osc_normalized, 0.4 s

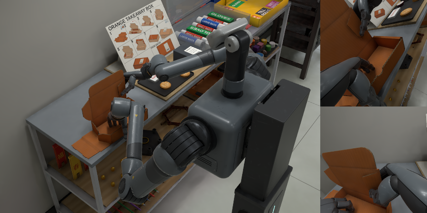R 646 -95 912, -1 76 -65, 100 2 0, 2, tips 17 39 120, 25 58 123, 6 57 122, -13 57 120. L 548 19 824, -9 4 -100, -89 45 10, 92, tips 17 7 123, 28 -100 125, 6 -104 124, -17 -100 121. Base. Camera -379 865 2002, 49 -59 -65, -78 -62 -2

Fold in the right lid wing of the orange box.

[0.002, -0.002, -0.001, 0.000, 0.000, 0.000, 1.00, -0.009, -0.052, 0.019, 0.005, 0.045, 0.020, 0.000, 0.023, 0.011, 0.002, -0.007, 0.000, 0.000, 0.000, 0.000, 0.000, 0.000, 0.000, -0.98, 0.000, 0.000, 0.000, 0.000, 0.000, 0.000, 0.000, 0.033, 0.008, 0.000, 0.000, 0.000, 0.000, 0.000, 0.000]
